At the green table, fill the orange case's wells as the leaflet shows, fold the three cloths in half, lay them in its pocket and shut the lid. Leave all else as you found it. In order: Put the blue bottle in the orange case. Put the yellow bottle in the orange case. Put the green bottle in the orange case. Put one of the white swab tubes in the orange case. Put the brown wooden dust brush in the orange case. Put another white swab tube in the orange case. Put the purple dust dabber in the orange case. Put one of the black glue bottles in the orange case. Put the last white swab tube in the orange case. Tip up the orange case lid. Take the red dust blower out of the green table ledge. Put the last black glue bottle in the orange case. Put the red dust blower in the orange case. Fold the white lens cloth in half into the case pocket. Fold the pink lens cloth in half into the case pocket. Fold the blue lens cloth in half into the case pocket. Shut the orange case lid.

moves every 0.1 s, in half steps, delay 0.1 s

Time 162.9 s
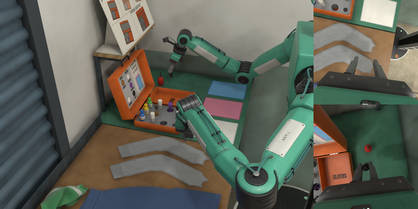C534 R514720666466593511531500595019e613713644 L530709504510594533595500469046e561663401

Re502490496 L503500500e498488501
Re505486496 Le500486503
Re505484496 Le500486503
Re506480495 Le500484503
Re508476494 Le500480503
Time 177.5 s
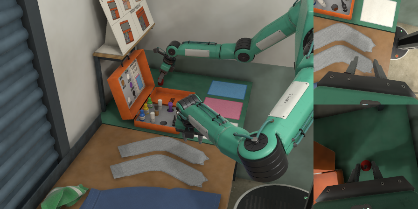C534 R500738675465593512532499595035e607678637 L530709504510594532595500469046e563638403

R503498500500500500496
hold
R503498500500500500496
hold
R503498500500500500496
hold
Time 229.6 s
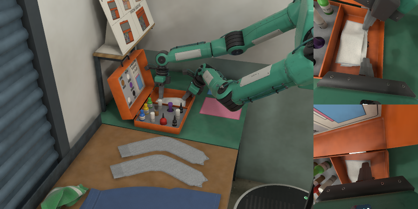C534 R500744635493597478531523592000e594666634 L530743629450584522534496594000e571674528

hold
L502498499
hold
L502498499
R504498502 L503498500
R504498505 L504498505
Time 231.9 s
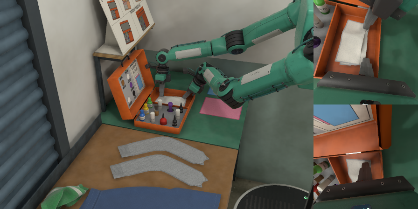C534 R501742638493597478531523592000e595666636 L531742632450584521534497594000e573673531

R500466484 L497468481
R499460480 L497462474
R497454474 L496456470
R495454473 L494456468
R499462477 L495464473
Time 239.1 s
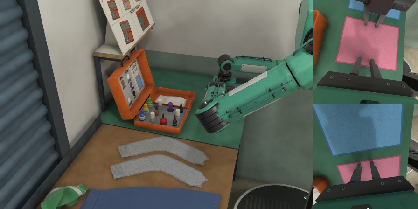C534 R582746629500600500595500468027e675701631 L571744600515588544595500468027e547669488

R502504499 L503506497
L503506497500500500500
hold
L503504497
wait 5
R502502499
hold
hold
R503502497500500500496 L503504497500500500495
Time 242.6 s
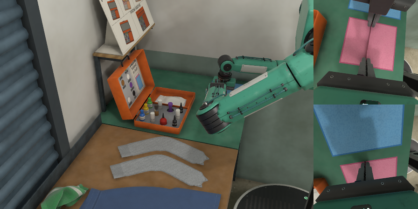C534 R582746629500600500595500468002e675701631 L571745600515588545595500468003e547669487

L500506497
hold
R502502499
L502504499
R502504499
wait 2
R502492499501500502500 L500494497
R502478499501500504500 L500480497
R500456497503500510500 L500458497
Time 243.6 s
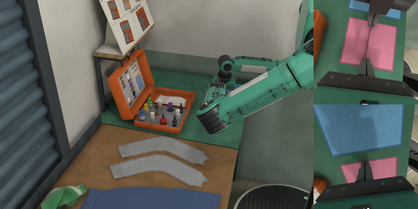C534 R582746629500600500595501468002e675701631 L571744599515588545595500469001e547669487

R500442494506500513500 L502442496500500503500
R498438494507500518500 L498438494501498507500
R492438494508500522500 L492438494502496506500
R485438492509498524500 L487440490502494506500
R480442488509496524500e508496506 L484440487504494507500
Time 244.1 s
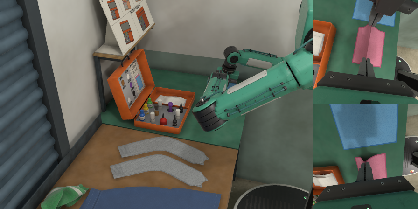C534 R581731628485599505594516468002e679700631 L570730599511588545595504470001e543664485

R474446488508494522500e496498508 L481446484502492506500
R467450486505492519500e485500507 L476452484501490502500
R456456485504488517500e470502507 L470456483502488499500
R449460486504484515500e459502511 L466460481502484499500
R444466487503482510500e449500514 L466468481503482500500
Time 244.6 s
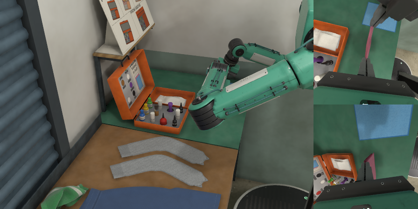C534 R573717625466593509590536476002e677700633 L564716595504588548597507479001e539658479

R448476488500480506500 L470476483503482500500
R469488492500486503500 L483488489500488500500
R492494496
R502498499
hold
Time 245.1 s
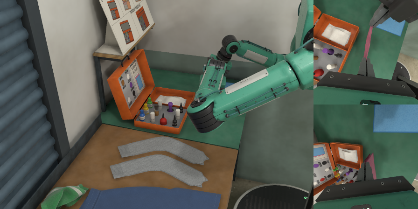C534 R562712622460591505591540488002e668699635 L557711591498587549599507491001e538657474

L502498499
hold
hold
R502500499
hold
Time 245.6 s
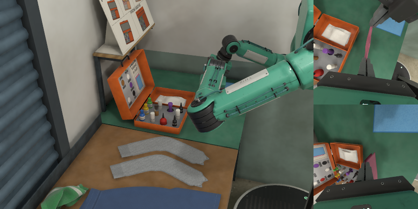C534 R562712622460591505591541488002e668699635 L557711592498587549599507491001e538657475

hold
hold
hold
hold
hold
R477490491500488500500 L489490491502488499500
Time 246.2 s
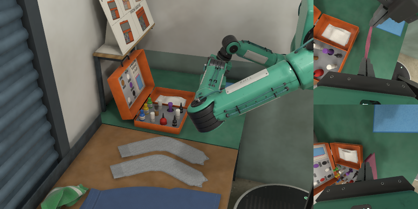C534 R562712622460591505591541488002e668699635 L557711592498587549599507491001e538657475

R452482486500476500500 L477484485503476495500e500498482
R439484486500470500500 L473486483502472493500
R440490488498470501500 L474490488502472493500
R444492492498468501500 L478494495502472493500
R448492497500468500500 L480496501503474495500
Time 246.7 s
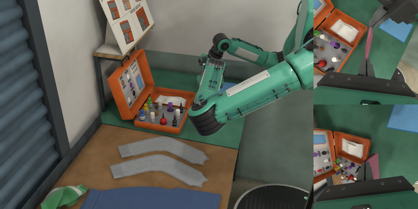C534 R550709620460591497591540507002e656697638 L552708589493587549599503510001e538657471

R449496501500470500500 L481496508502474496500
R450498503500472500500 L482498510502474496500
R451498504500472500500 L482498513502472499500
R451498504502470499500 L482498515503472500500
R452498501502470499500 L482500515503472500500
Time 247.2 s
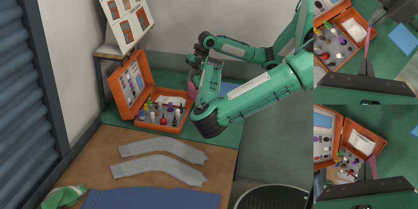C534 R535709620463592485586540533002e642692642 L546708591484586548593498535001e541661473

R452498501502472499500 L482500515503472497500
R453498500502472499500 L483498517503474497500e506508526
R455498499502472499500 L481498518502474499500e505506527
R456498500503470497500 L480498517504472499500e508510528
R459498498503470497500 L483500517504472499500
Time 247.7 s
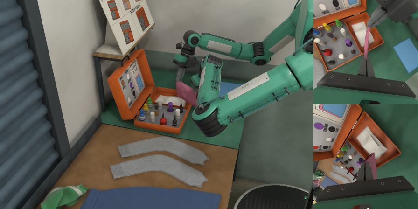C534 R522709620470593477574538556002e627686644 L540708596473586544581495558001e543665479

R459498495502472499500 L481500518504474499500
R459500495502472499500 L483500520504474499500
R458500496502472499500 L480500520503472500500
R456502495502472499500 L476502521503472500500
R455504496502472499500 L470504520503474500500
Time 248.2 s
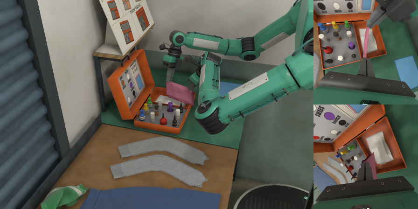C534 R510710619479594472556535575002e612678643 L534709601463585539563492577001e546668487

R452506496501474502500 L467506520501474502500
R455508496501478502500 L466508518500476503500
R462508498501480502500 L469508516501480504500
R471506496500486500500 L476506509503486503500e502494522
R479504497500492500500 L484504506501490502500
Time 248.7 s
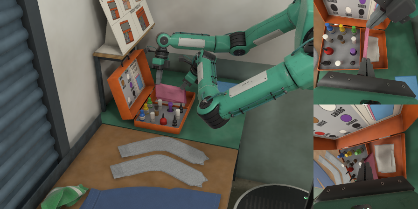C534 R497712619487594468537535586002e598668637 L525711607454584530544492590001e549670497

R490502498501496502500 L491502502
R499498498501498502500
hold
hold
R503498497
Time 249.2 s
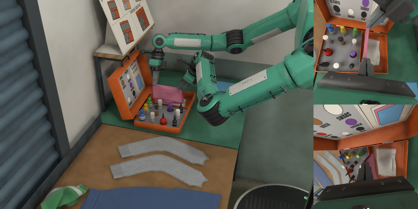C534 R494713618488594468533535588002e594665635 L523712608452583528540492591001e549669499

hold
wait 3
R502504499 L500502497
R502510499 L500508497499498498500
R502516496 L500516497497498500500
R502520496 L500520497496498501500
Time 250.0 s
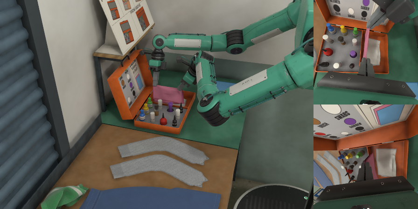C534 R494715619488594468533535588002e594665635 L522713608453584528539492592001e550669499

R503520497502506499500 L498520491494502502500
R503516497502512499500 L497518484494508502500
R503514497500510500500 L498514488497508503500
R504512502 L502512496
R507510512 L506512510
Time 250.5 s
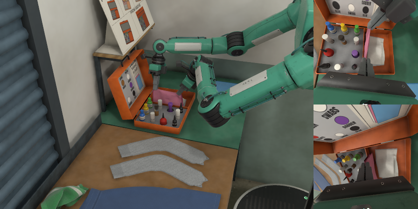C534 R494720618486594469538534586002e595667634 L522719606452584526543497590001e550670499

R510510521 L510510521502500499500
R511510522500498500500 L511508525
R510508521 L511508522503498500500
R510506518500498500500 L511508519
R510508518498498501500 L508508519503500500500
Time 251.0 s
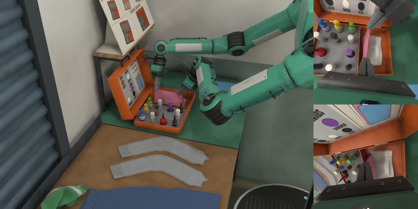C534 R495724623487594468538534586002e596668635 L523722611453584526542495590001e553672504

R509508516 L508508519502500499500
R509508516498498501500 L508510519502498499500e508496525
R509510516 L508510519
R509510516498498501500 L510510518
R509510516498498501500 L509510516500498500500
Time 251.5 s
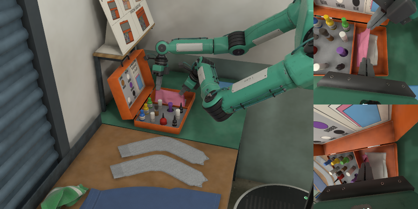C534 R497727629487593466536536586002e598668637 L526726618453584527541494591001e556672511

R507512515498498501500 L509512516
R509514514 L507514515
R507514512500498500500 L507514515501498502500
R507514512 L506514513
R507514512 L507516512
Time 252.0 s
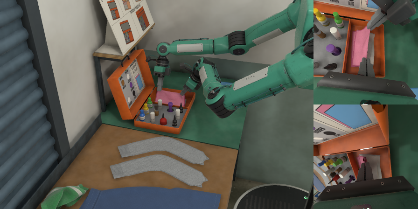C534 R499731633487593465534537586002e598668638 L527730622452584526540494591001e559672515

R507518512 L507518512
R508518509 L506518510
R506518508501498502500 L505518509500498500500
R506518508 L505518509
R505516506 L505516509
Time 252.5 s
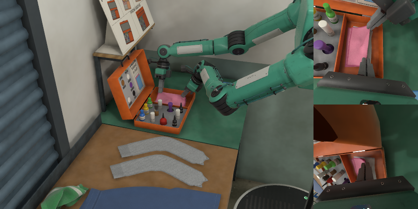C534 R500737637487593465533537587002e597667637 L529736626452584526539494592001e564673521

R504512505 L505512506
R504510502500498500500 L503510503
R506506500 L504506502
L503502500500498500500
hold
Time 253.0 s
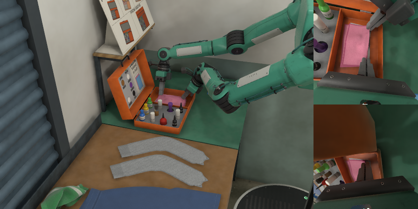C534 R501741639487593465533538587002e596667637 L529740628452584526539494592001e566673523

hold
hold
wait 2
R502494496
hold
R505494496
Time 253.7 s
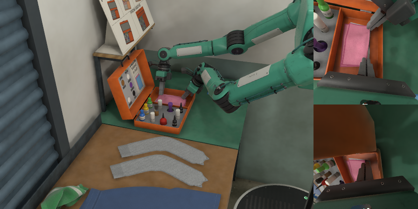C534 R501741639487593465533537587002e596667637 L529740628452584525538494592001e567673524

hold
hold
hold
R502502496500500500512 L500500497500500500512
R503504497 L500502497
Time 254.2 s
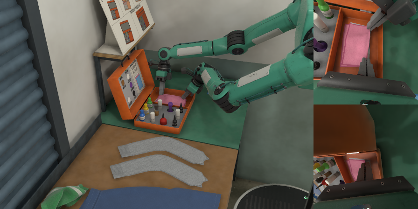C534 R501741639487593465533537587002e597667637 L529740628452584525538494592003e567673524

hold
hold
R502494499 L503496497
R502492499 L503494497
R503490500 L502490499
R506486500 L501486502e494490505
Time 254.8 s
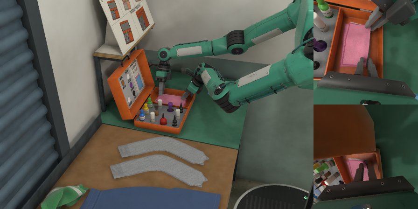C534 R501741639487593465533538587014e596667637 L529740628452584525538495592013e567673524

R506482500 L503482503
R504480499 L503480500
R502474496 L502474496
R500466494500500500503 L499468493500500500503
R499460490e499490511 L498460491
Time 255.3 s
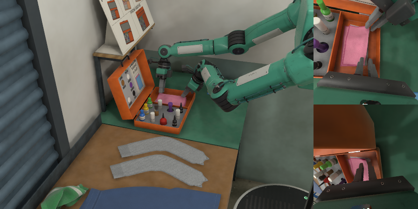C534 R501736639487593465533537587014e599668639 L530735629452584525538495592014e564672523

R498456486500500500504 L497458487
R497460484 L497462484
R497468487 L498468486
R499480490 L499482490
L499494496
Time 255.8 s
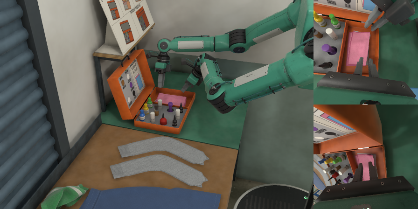C534 R500727637487593465533537587018e600667641 L529726626452584525538494592016e560671520

hold
hold
hold
hold
hold
Re489504481
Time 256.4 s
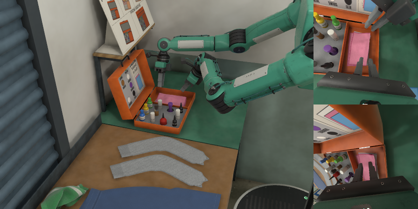C534 R500726636487593465533537587018e600667642 L528725626452584525538495592016e560670519

Re487510469
Re487510466
Re487508469
hold
hold
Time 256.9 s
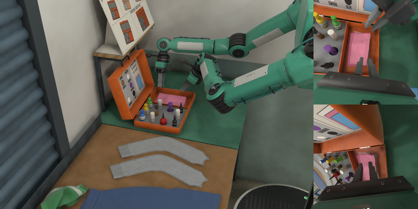C534 R500726636487593464533538587018e599670635 L528725626452584525538495592016e560670519

hold
R512494493503506500500 L512496487501506502500
R524492485507512499500 L523494475501512502503e483506467
R543492480512516498500 L535492460501516502500
R553490476513522500503 L542492454500520503500
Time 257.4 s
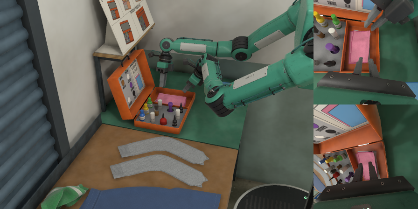C534 R504725635485594469538534586018e603675635 L532724623453583529544494590019e559671515

R557494481512524498500 L546496456498524501500
R555494488510524497500 L543496464498524501500
R551498496509526498500 L536498472500524503500
R550500500507526499500 L532500479500524503503e484496466
R549500506504526499500 L530500483500524503500
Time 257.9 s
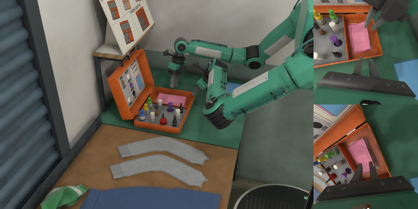C534 R518725632481597483558525577021e620687635 L543724613458582538563496578020e555675501

R550500510503526497503 L529500488500526500500
R550500513503526497500 L528502492500526500500
R550498516504528499500 L526500497500526503500
R551500517506528498500 L526500499500526503500
R551502520505526496500 L525500502500526503503
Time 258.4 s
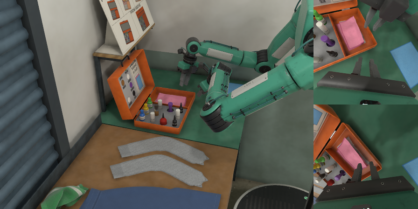C534 R532725636479597492576522561024e633693635 L550724612467582547580498560022e552673495

R551502520503526497500 L524502503500526503500
R551502520503528497503 L524502506501526502500
R552500519503528497500 L526502507500526500500e487484503
R554500517505526496500 L526502507500526500500e487482506
R555502519505526496500 L526500509503526500500e490484506
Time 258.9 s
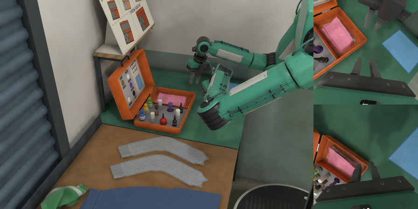C534 R546726643480598500590518539027e645697635 L557725614478581554592500538025e549670494

R555502519505528496500e537512485 L527502511503526500500
R558504519505528496500 L529504512503528500500
R561504522505530496500 L531504515503530500500
R563504525505530493500 L532504520503530500500
R563506525505530493500 L535506523502528499500
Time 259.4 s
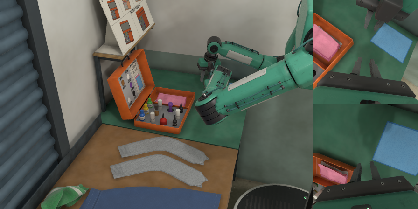C534 R562727649485598509598514514027e657700632 L565726619493580560599500512025e547666497

R562506527503528495500 L533506527500528500500
R560508528503528495500 L534508529501528502500
R561510529502528493500 L536508530503526500500
R560510528502524493500 L534510531502524499500
R557510530502522493500 L534510534502522499500
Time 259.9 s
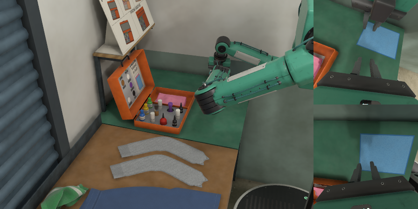C534 R578730658494599514599508487027e668702629 L574729628509579561599500486025e547662506

R555514532500520494500 L537514534500520500500e517490551
R553522532498518494500 L537522537501516502500e524494553
R548528533498516494500 L535528539501514502500e532504551
R544530531500514494500 L530530535500512500500
R536530527500510494500 L526528531500510500500
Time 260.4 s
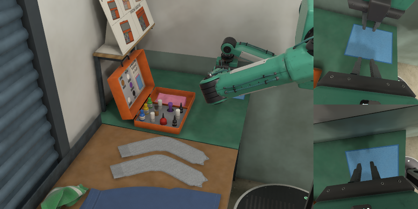C534 R592736668502599514595502470027e676702629 L583736639519579559595500470025e552661519

R527524519500506497500 L521522522500506500500
R519516513499504498500 L516516516500504500500
R509506505
hold
L500498497
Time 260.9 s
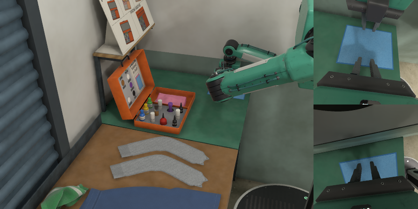C534 R597742672505599513594500466027e679701629 L587741644522579557594499465025e559664527

hold
hold
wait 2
R499498498
hold
hold
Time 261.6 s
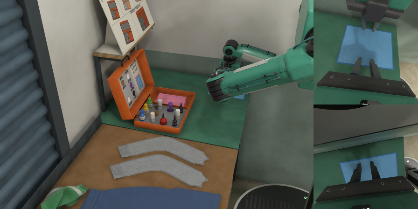C534 R597742672505599513594500466027e679701629 L587741644522579557594499465025e559664527

hold
R503502497 L502502496501498502500
R503512497502496499500 L503508497501494502500
R503518497 L504514499
R504520499 L503518497
R503518497501498502500 L502516496
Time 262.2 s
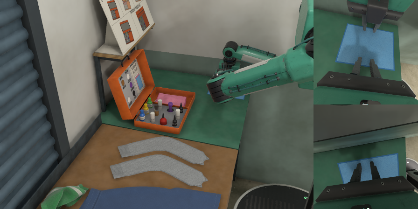C534 R597744672505599513595499467027e680701628 L588743644520579558595500468025e560665527

R500510497 L503508497
R500508497500500500500 L502508499
R500506497 L502506499
hold
R500504497 L503504497
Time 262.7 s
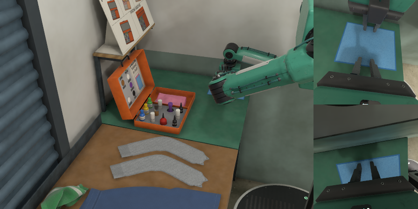C534 R598746672505599514595500468027e680701628 L587744644520578559595500468025e562666527

hold
R500502497
hold
hold
L502502499
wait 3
R500502497500500500496 L503504497500500500497
hold
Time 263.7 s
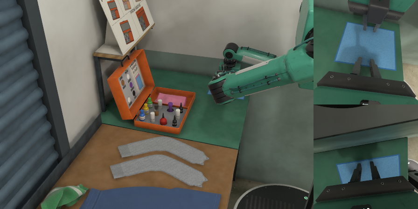C534 R598746672505599514595500468027e680701628 L587744644520579558595500468025e561666527

hold
R503504497
R503504497500500500496 L500502497500500500495
hold
L500504497
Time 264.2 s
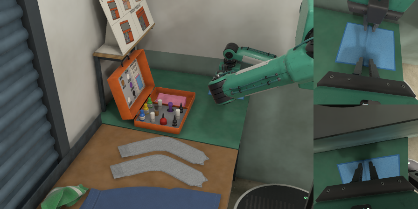C534 R597746672504599514595501468020e680701628 L588744644520578559595500468019e561666527

hold
R500502497499500498495 L500504497498498501496
hold
R503504497 L500504497500500500500
hold
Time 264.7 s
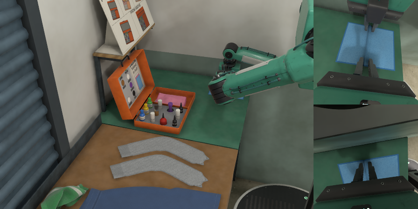C534 R597746672505599514595500468015e680701628 L588744644520579559595500468016e561666527

R503502497500500500496 L499504498498500501496
L499504498498500501500
R503504497 L500502497
hold
R503504497500500500494 L500504497500500500494
R503504497500500500494 L500504497500500500494
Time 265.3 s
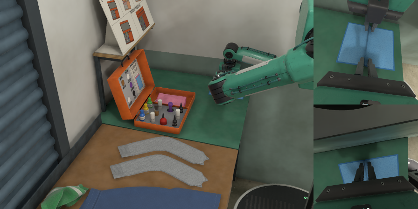C534 R597746672504599514595500468012e680701628 L588744644520578559595500468012e561666527

L500504497500500500495
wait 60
R503502497 L499502498
R503500497 L499500498
hold
R500498497502500499495 L500498497
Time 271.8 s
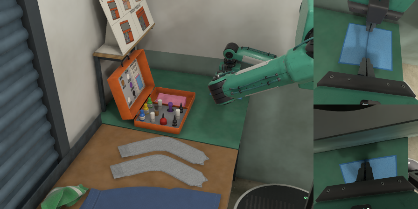C534 R598746672504599514595501468003e680701628 L588744644520578559595500468001e561666527

hold
hold
hold
R503486497500498503500 L500488497
R502470496500498506500 L500474497498498501500
R499454496502498509500 L500456494500498503500
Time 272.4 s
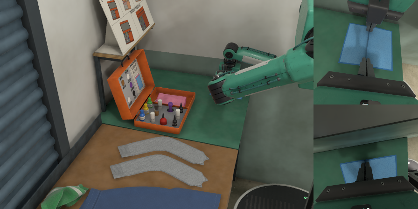C534 R598745672504599514595501468002e681701628 L587744644520578559595500468001e561666526

R496442493503498513500 L498442491500498503500
R493436488506496516500 L494436487501498504500
R490438485507496520500 L491438484502496506500e469472485
R486440480508496525500 L488440479502492506500e469472482
R479442476509494526500 L485444476502492506500
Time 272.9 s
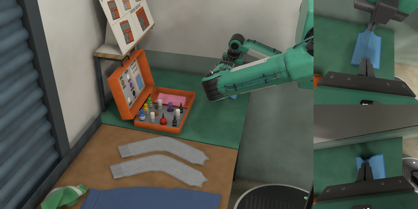C534 R596730670490598517595515471002e685701626 L586729642515579560596504471001e553659523

R474448472508492522500 L481448471501494504500
R469456469507492518500 L475454467501494502500
R462460464504490515500e487504500 L471460462500492500500
R455462462502488514500 L468464459500488500500
R452468462501486510500 L467470457500486500500
